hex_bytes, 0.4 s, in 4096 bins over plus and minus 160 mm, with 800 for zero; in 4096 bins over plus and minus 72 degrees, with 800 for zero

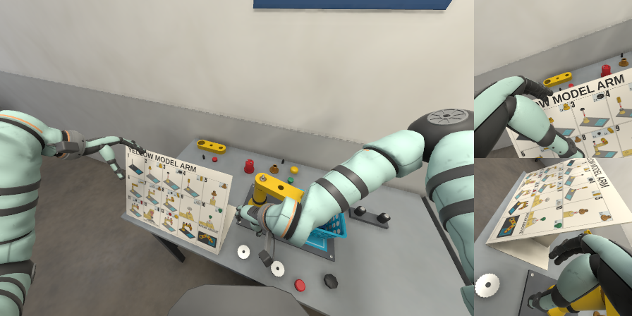R 36 480 201, 3 100 3, -71 0 70, 59, tips 13 4 105, 20 75 105, 5 75 105. L -297 322 312, 42 91 -5, -11 0 -99, 81, tips 13 10 103, 18 -89 104, 3 -90 105. Base. Head 2 40. Camera 631, 0 70 72, 100 0 0

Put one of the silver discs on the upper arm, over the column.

8296449687EE81863545C800800800800800800800800800800800800800800800000800800800800800800800800800800800800800800
